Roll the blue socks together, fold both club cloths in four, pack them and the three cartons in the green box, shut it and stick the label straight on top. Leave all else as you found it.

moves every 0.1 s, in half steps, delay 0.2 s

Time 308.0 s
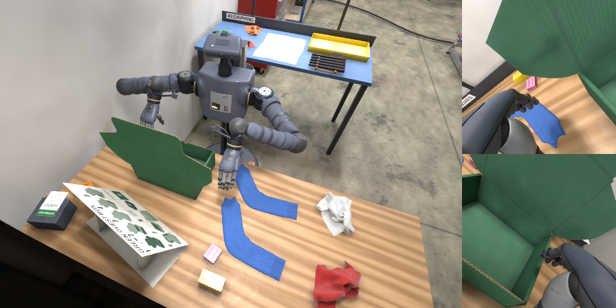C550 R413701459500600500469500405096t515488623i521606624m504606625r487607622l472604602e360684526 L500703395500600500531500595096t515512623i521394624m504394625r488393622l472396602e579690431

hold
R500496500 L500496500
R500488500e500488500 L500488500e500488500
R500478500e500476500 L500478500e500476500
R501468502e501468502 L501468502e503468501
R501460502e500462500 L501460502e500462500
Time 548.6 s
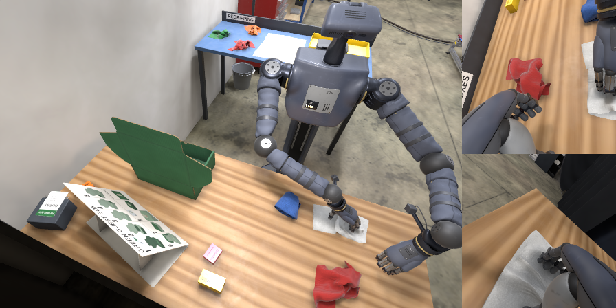C550 R627737361500600500596500471072t515507624i521600626m504588625r487586622l473587610e540674411 L648710316532594510590466528064t515493624i521414625m504414625r487414622l473411609e693664382

Ri500495502m500499500r500507500l500509500
Rt501521496i500486502m500497499r500509500l500510500
Rt503533491i500478502m500494498r500508499l500507499
Rt503533490i500478501m500491499r500500499l500498500
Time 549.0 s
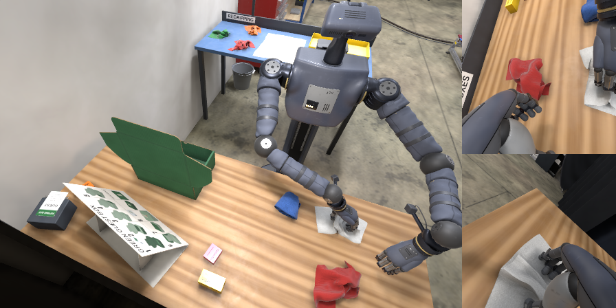C550 R627737361500600500596500471059t515516624i521602625m504578625r487578622l472580610e540674411 L648710316533594510590466528064t515493624i521414625m504414625r487414622l473411609e693664382

Rt502522492i500479499m500490499r500495500l500495499
Rt501511496i500482498m500491499r500492500l499495499
Rt500502500m500493499r500491500l499494498
Rt499499504i500491498m500492500r500488500l500490499
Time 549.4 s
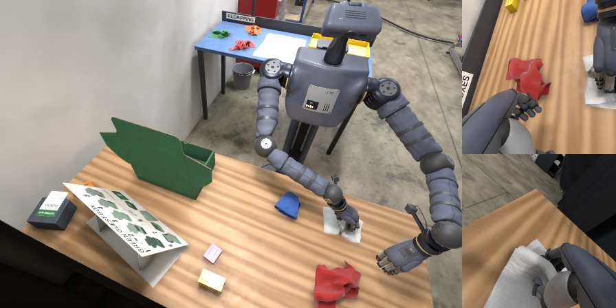C550 R628737361501600500596499471009t518551615i521581627m504568623r487583622l473582611e540674411 L648710316532594510590466528064t515493624i521414625m504414625r487414622l473411609e693664382

R494508500t498493506i500498499m500495501r500490500l500491500
Rt498491506i500501500r500492500l500492500
R496506501t498491504r500494500l500495500
Rt499492503i500502500l500496500
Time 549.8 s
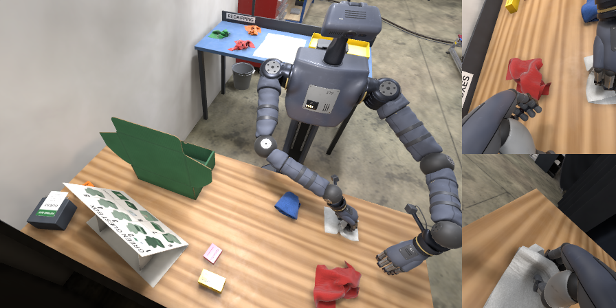C550 R627738361500600500596500471001t518551617i521573625m504562624r487571622l473573609e540674411 L648710316532594510590466528064t515493624i521414625m504414625r487414622l473411609e693664382

Rt499494502i500503500m500499501
Rt499495502m500500501
Rt500496502i500503501
Rt500496502
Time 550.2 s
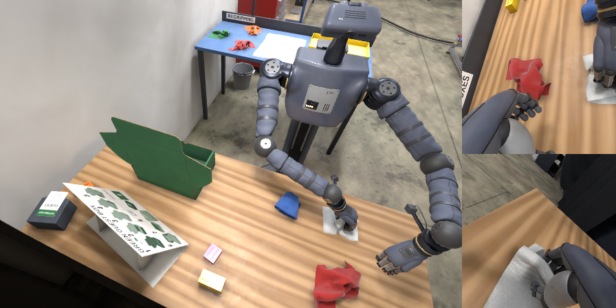C550 R627738361500600500596500471012t516540622i521574625m504560624r487565622l472567609e540674411 L648710316533594510590466528064t515493624i521414625m504414625r487414622l473411609e693664382

Rt500497501i500503501r500499500
Rl500499500
hold
Rr500499500
